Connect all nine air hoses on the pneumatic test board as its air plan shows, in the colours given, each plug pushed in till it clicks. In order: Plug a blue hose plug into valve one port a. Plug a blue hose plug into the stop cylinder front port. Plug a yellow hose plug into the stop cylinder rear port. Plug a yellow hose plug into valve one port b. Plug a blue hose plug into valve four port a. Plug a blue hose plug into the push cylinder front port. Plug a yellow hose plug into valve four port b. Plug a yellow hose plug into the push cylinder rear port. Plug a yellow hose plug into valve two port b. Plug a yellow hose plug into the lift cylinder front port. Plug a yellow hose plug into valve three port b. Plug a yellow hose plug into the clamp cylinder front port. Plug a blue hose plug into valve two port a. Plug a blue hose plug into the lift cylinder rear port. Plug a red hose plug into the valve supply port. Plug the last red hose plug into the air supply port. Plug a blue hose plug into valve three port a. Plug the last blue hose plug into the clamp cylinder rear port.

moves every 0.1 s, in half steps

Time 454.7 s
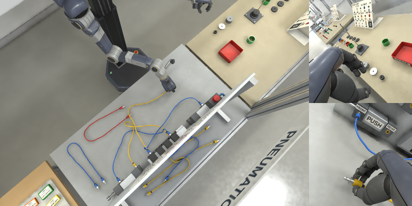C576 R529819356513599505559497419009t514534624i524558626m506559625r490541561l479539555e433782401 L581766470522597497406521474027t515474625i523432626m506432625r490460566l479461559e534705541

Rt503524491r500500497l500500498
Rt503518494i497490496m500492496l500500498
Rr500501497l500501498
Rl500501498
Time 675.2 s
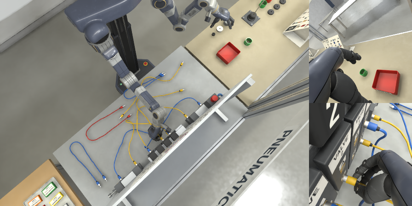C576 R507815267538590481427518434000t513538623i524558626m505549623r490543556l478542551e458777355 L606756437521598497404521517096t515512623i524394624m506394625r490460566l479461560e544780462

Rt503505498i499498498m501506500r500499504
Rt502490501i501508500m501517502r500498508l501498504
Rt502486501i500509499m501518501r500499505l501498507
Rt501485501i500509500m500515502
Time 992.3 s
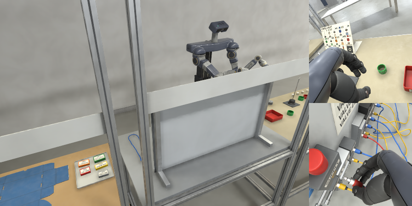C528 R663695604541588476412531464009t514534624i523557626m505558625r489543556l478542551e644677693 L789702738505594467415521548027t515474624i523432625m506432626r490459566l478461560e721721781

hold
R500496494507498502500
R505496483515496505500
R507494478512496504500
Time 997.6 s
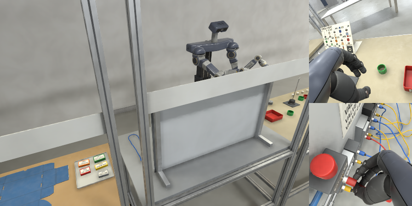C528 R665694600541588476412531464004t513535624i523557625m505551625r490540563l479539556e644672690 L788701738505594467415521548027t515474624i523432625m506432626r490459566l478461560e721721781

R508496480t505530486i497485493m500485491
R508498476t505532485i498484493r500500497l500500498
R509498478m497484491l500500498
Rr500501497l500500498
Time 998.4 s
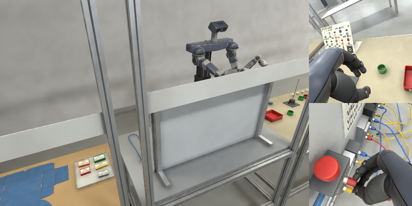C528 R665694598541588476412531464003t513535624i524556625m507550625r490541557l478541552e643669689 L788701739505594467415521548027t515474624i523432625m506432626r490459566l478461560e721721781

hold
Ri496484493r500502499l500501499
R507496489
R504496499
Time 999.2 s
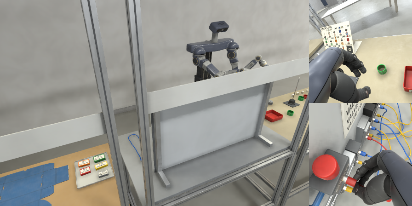C528 R665694599541588475412531463003t513535624i523556625m507550625r490543556l478542551e644673690 L789702737505594468415521548027t515474624i523432625m506432626r490459566l478461560e721721780

hold
hold
hold
R497496510t505529487i498486494m498487492r500500501l500500501 L498480505505492496500
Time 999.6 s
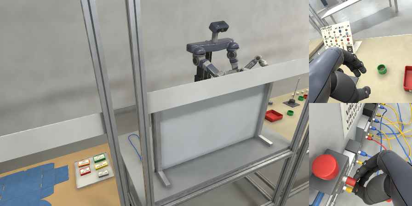C528 R665694599541588475412531463003t513535624i523557625m507550625r490543556l478542551e644673691 L789701738505595468414521547027t515474624i523432625m506432626r490459566l478461560e721721781

R495492510t503514495i500496498m499499497r500498503l500500503 L498462505513484493500
R485476518t502497500i501507500m500512501r500499505l500499505 L497454503516482492500
R470456528t502490501i501510500m501516501r500498505l501498504 L495454504516482492500
R446448540498492505500t501487501i500510500m500516500r500499504l501499503 L496454506514482493500
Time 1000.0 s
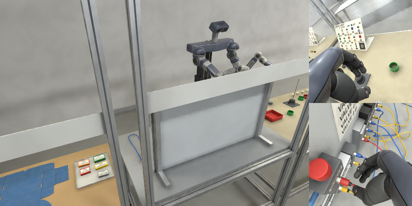C528 R661688603541588475412530463017t515531624i524564625m507563626r490541561l478540555e644674691 L789692739514597480410521538027t515474624i523432625m506432626r490459566l478461560e728718776

R428462549497482510500t500491501i500506500m500509500r500500502l500500502 L495454504515482495500
R419482548498474513500t500497500m500503500r500500502l500500502 L496456499517482494500
R418498544497470516500m500499500r500500502 L497460499515484495500
R415506543496470518500l500500502 L497474499509490497500
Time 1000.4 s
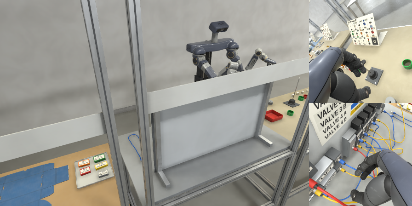C528 R644685613536591480419520445028t515525624i524568625m506568625r490541564l478540557e639685694 L789683739520598493406521528027t515474624i523432625m506432626r490459566l478461560e737711770

R417510546495470517500r500500502l500500501
R414512550493470517500
R412516552493470515500r500499502l501499501
R414520550493470515500
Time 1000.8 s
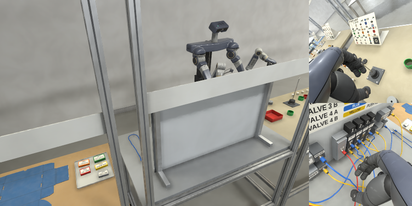C528 R626688624529594482432507427027t515525624i524568625m506568625r490540566l478540559e629699699 L789683740520598494406521528027t515474624i523432625m506432626r490459566l478461560e738711769

R415522547492472513500
R415524547489474512500
R414524550489474512500
R414526552491474512500
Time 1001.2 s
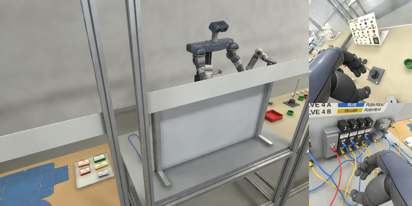C528 R607693634524595480448495415027t515525624i524568625m506568625r490540566l479539559e619710707 L789683739520598494406521528027t515474624i523432625m506432626r490459566l478461560e738711769

R414526550489474510500
R414526550489474510500
R414526550489476510500
R416526549488476508500
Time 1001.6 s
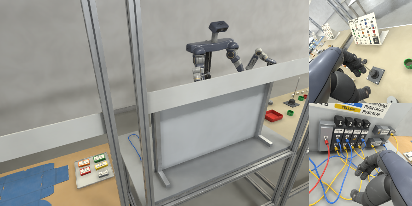C528 R588699645521595476466484407027t515525624i524568625m506568625r490540566l479539559e610717717 L788683739520598494406521528027t515474624i523432625m506432626r490459566l478461560e738711769

R421524547488476508500
R451514530491486505500
R483504512
L501500502
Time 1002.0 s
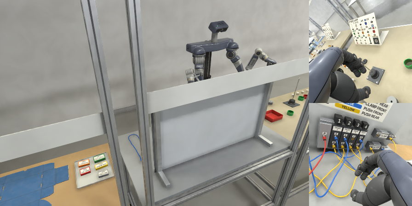C528 R579702650520594473475479406027t515525624i524568625m506568625r490540566l479539559e606720723 L788683739520598494406521528027t515474624i523432625m506432626r490459566l478461560e738711769

hold
hold
hold
R499500503 L497498503
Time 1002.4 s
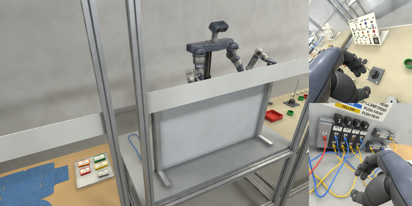C528 R580702650520594474475479406027t515525624i524568625m506568625r490540566l479539559e606720723 L788683739520598494406521528027t515474624i523432625m506432626r490459566l478461560e738711769

L495498504
R501500502500498500500
hold
hold
hold
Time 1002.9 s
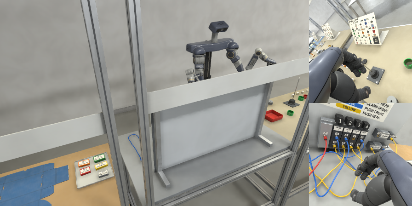C528 R580702650520594474476479405027t515525624i524568625m506568625r490540566l479539559e606720723 L788683740520598494406521528027t515474624i523432625m506432626r490459566l478461560e738711769

B501498500
B501494499
B502489497
B503485496
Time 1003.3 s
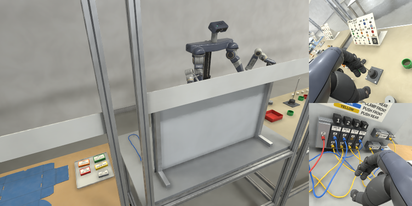C528 R578702649520594474475479406027t515525624i524568625m506568625r490540566l479539559e603720722 L787683738520598494406521529027t515474624i523432625m506432626r490459566l478461560e736711767

L494496500 B505481495
B505477495
B506473494
B507469493
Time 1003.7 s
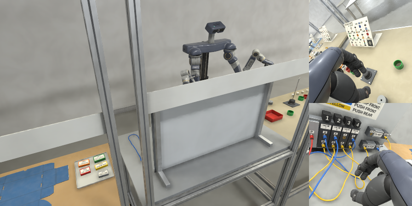C528 R565702643519594473473479406027t515525624i524568625m506568625r490540566l479539559e594720716 L776683728520598493407521530027t515474624i523432625m506432626r490459566l478461560e727711760

B508465491
B508461490
B509458490
B510454490
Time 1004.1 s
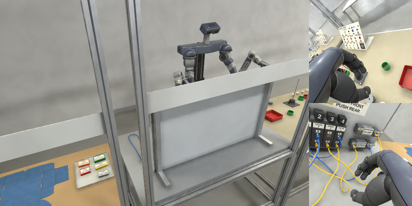C528 R546702635519594473471479407027t515525624i524568625m506568625r490540566l479539559e578720708 L759683714520598493408521533027t515474624i523432625m506432626r490459566l478461560e712711747

B511451488
B511448487
B512445487
B513442486
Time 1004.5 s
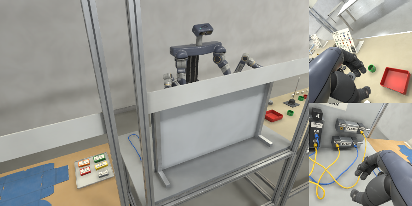C528 R521702625517594472467479408027t515525624i524568625m506568625r490540566l479539559e556720697 L736683696519598492409521537027t515474624i523432625m506432626r490459566l478461560e692711732

B513440485
B513437485
B514435485
B515433484
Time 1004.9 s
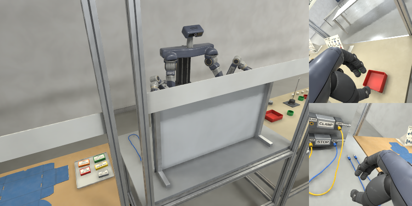C528 R490702615516594471463479410027t515525624i524568625m506568625r490540566l479539559e529720685 L708683676519598491411521541027t515474624i523432625m506432626r490459566l478461560e666711713

B515432483
B515430483
B515429483
B515428483
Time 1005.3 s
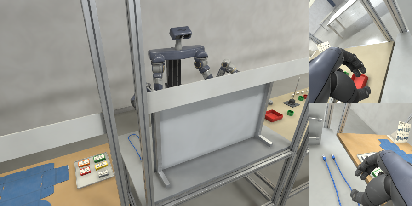C528 R459702606515594471459479411027t515525624i524568625m506568625r490540566l479539559e498720674 L680683657519598491413521545027t515474624i523432625m506432626r490459566l478461560e636711694

B515427483
B515427483
B516427483
B516427482
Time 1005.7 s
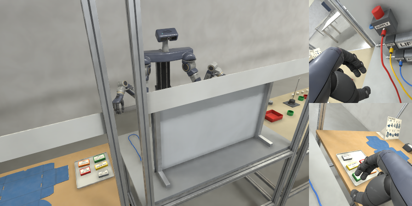C528 R418702597513594470453479414027t515525624i524568625m506568625r490540566l479539559e465720663 L642683634518598489416521550027t515474624i523432625m506432626r490459566l478461560e604711677

B515427482
B515428483
B515429483
B515430483
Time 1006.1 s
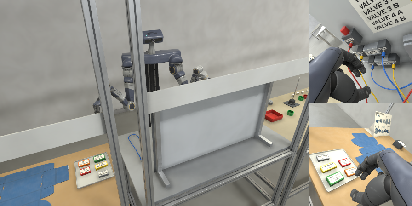C528 R381702591512594469449479417027t515525624i524568625m506568625r490540566l479539559e431720655 L607683616518598488419521554027t515474624i523432625m506432626r490459566l478461560e571711661

B515431484
B515433484
B514435484
B513437485
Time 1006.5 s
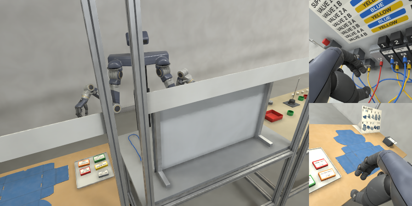C528 R347702587510594469445479419027t515525624i524568625m506568625r490540566l479539559e400720648 L573683601517598488421521558027t515474624i523432625m506432626r490459566l478461560e540711647

B513439486
B512442486
B512444486
B512447487
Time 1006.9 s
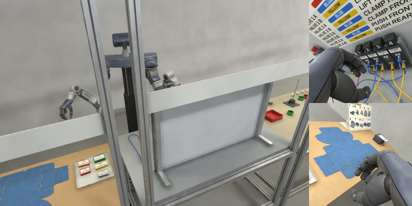C528 R317702586509594468441479422027t515525624i524568625m506568625r490540566l479539559e372720644 L544683590516598487424521562027t515474624i523432625m506432626r490459566l478461560e512711637

B511450488
B510454489
B509457490
B509461491
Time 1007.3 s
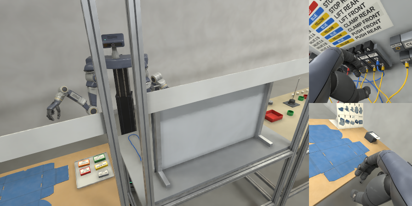C528 R294702585508594468439479424027t515525624i524568625m506568625r490540566l479539559e350720641 L521683582516598486426521564027t515474624i523432625m506432626r490459566l478461560e490711629

B508465492
B507469492
B506472493
B505476494
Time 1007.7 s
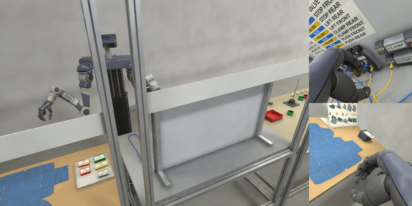C528 R278702585507594468437479425027t515525624i524568625m506568625r490540566l479539559e335720640 L505683576516598486428521566027t515474624i523432625m506432626r490459566l478461560e474711625

B504480496
B504485497
B503489497
B502493498
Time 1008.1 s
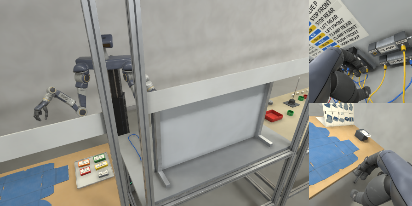C528 R271702585507594468436479426027t515525624i524568625m506568625r490540566l479539559e327720639 L498683574516598486428521566027t515474624i523432625m506432626r490459566l478461560e466711622

hold
hold
hold
L492524490499486503500
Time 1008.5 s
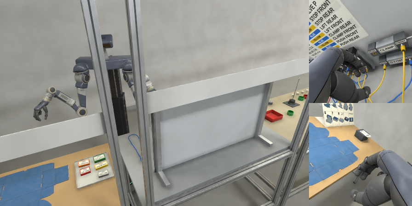C528 R271702585507594468436479426027t515525624i524568625m506568625r490540566l479539559e326720639 L498683574515598486428521566027t515474624i523432625m506432626r490459566l478461560e465711622

L481546477500474506500
L475554471500470506500
L477554470500468506500
L477556470500468506500
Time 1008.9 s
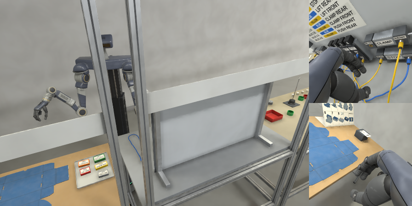C528 R271702585507594468436479426027t515525624i524568625m506568625r490540566l479539559e326720639 L492696567513599490413516546027t515474624i523432625m506432626r490459566l478461560e458715625

L477554470498468507500
L476554468498468505500
L475554464498468505500
L472554463496468508500
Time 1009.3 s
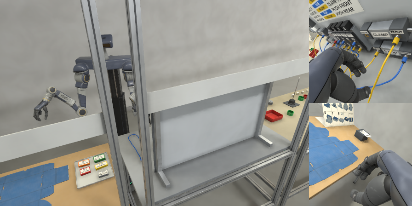C528 R271702585506594468436479426027t515525624i524568625m506568625r490540566l479539559e326720639 L487708559511599491404513524027t515474624i523432625m506432626r490459566l478461560e453716626

L470554462496468508500
L472558463496468506500
L473562465496468506500
L476566468496468506500
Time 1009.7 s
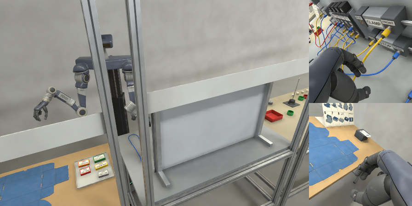C528 R271702585507594468436479426027t515525624i524568625m506568625r490540566l479539559e326720639 L480721551509599491400509499027t515474624i523432625m506432626r490459566l478461560e449715622

L476570468496468506500
L477576470494468506500
L477578472493470505500
L481574475493470505500
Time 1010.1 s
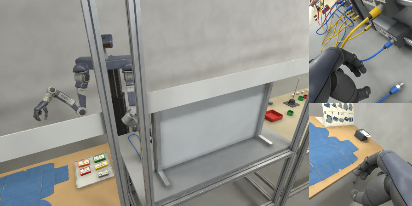C528 R271702585507594468436479426027t515525624i524568625m506568625r490540566l479539559e326720639 L475738544508599489403505475027t515474624i523432625m506432626r490459566l478461560e445713619

L483564481495474504500
L490538491496484501500
hold
L501498502
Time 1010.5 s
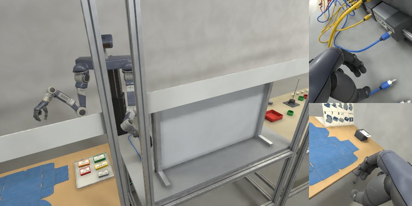C528 R271702585507594468436479426027t515525624i524568625m506568625r490540566l479539559e326720639 L473745542508599488406503466027t515474624i523432625m506432626r490459566l478461560e443711616

hold
L502504499
L505532479501498502500
L509558461503498503500
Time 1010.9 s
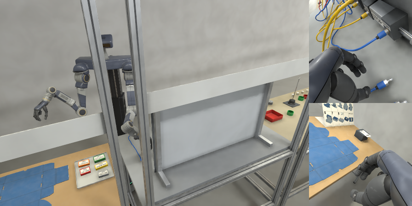C528 R271702585507594468436479426027t515525624i524568625m506568625r490540566l479539559e326720639 L474750538507599489406503465027t515474624i523432625m506432626r490459566l478461560e443710614

L508568463503498501500
L507564476500498500500
L503548490
L500530500
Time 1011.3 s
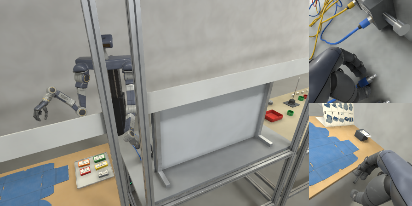C528 R271702585507594468436479426027t515525624i524568625m506568625r490540566l479539559e326720639 L475763534507599490407503464027t515474624i523432625m506432626r490459566l478461560e443705608

L501514504
hold
hold
hold
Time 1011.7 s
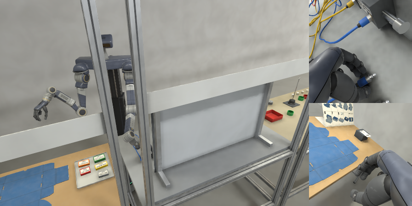C528 R271702585507594468436479426027t515525624i524568625m506568625r490540566l479539559e326720639 L475763534507599489407503464027t515474624i523432625m507433625r490459566l478461560e443705608

Lt500495500i500505500m500505500
hold
Lt500495500i500505500m500505500
Lt500495500i500505500m500505500
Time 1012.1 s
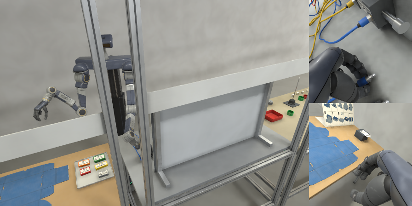C528 R271702585507594468436479426027t515525624i524568625m506568625r490540566l479539559e326720639 L475763533507599489407502464018t515471625i523437625m507437625r490459566l478461560e443705608

Lt500495500i500505500m500505500
L501504504t500494500i500505500m500505500
Lt500494500i500506500m500505501
L500496506t500494498i500503499m500502499
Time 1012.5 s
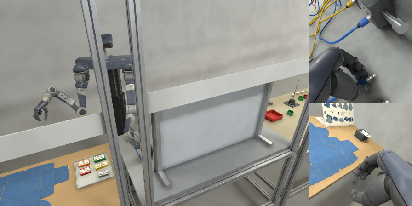C528 R271702585507594468436479426027t515525624i524568625m506568625r490540566l479539559e326720639 L475763534507599489407502464012t515468626i524442626m507442626r490459566l478461560e443705608

L499482509t501484494i499507497m499505497r500500498l501499498
L496458512t503475490i498510495m499509494r500500497
L495436517t503473489i497512495m499512494l501500497
L495442517i497513495r500500497l501500497
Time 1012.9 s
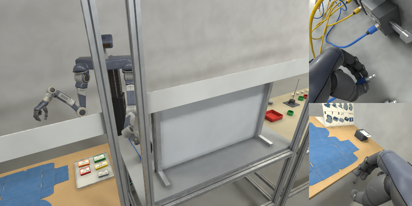C528 R271702585507594468436479426027t515525624i524568625m506568625r490540566l479539559e326720639 L474753536507599489407502464009t515466624i524442625m507441625r490459564l479461557e443707610

L498470511r500500497
Ll500500498
Lt504475490r500500497l500500498
hold
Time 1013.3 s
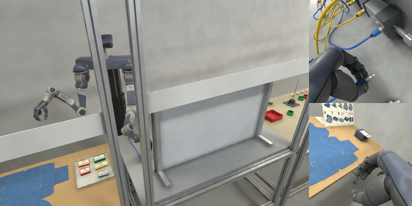C528 R271702585507594468436479426027t515525624i524568625m506568625r490540566l479539559e326720639 L474752537507599489407503464009t515466624i523442625m507441625r490460560l479461554e442708611

Lr500499497l500499498
L501498502
L500498500
L502498499r500499498l500499498
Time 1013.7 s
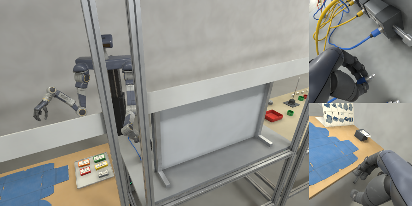C528 R271702585507594468436479426027t515525624i524568625m506568625r490540566l479539559e326720639 L474751536507599489407503464009t515466624i523442625m507441625r490459558l479460553e442708611

hold
hold
Lr499499499l500499500
L501494504
L509466507
